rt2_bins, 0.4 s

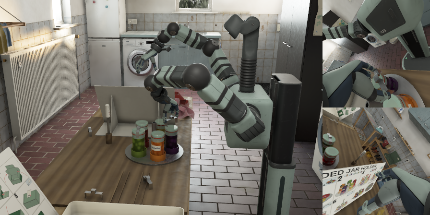R 525 -351 342, 0 0 -100, 90 43 0, 81, tips 13 -10 103, 18 89 104, 3 90 105, -11 90 102. L 373 23 211, 0 1 -100, 63 78 1, 39, tips 12 -5 105, 13 -76 106, 5 -38 53, -9 -36 47. Base. Camera 277 1408 720, 9 -95 -31, -100 -10 0

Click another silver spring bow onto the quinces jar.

0 128 128 128 128 128 128 0 128 128 128 128 128 128 128 128 128 128 128 128 148 73 146 126 128 186 177 128 128 128 128 128 128 128 128 128 128 128 128 128 128 128
